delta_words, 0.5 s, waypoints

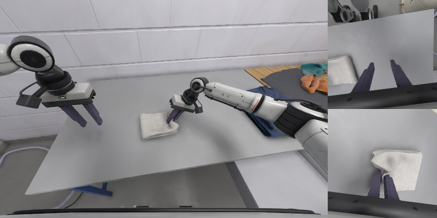R 34 501 359, -44 90 -6, -89 -44 -13, 10. L -286 356 250, 0 100 0, -99 0 -14, 50. Base. Head 0 48. Camera 1326, 0 74 67, 100 0 0

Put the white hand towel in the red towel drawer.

R left 5 up 29 near 2 tipright 1 close 5 L right 0 B500500500 E501500
